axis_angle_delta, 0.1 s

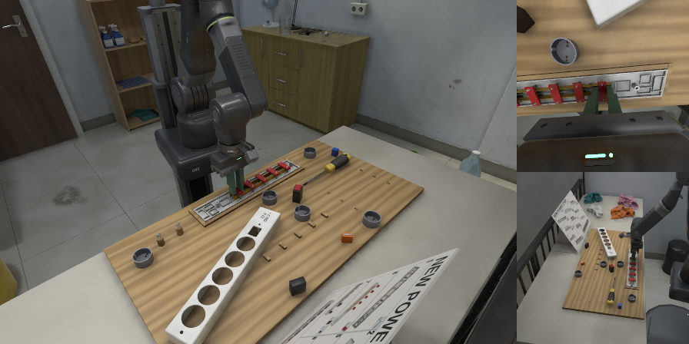R 419 -38 49, 0 0 -100, 17 -99 0, 15. Base. Camera 1012 -306 556, -71 41 -58, 52 86 -3

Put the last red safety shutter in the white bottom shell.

position: -0.1 0.0 -0.4; gripper: 0.0
base: 0.0 0.0 0.0
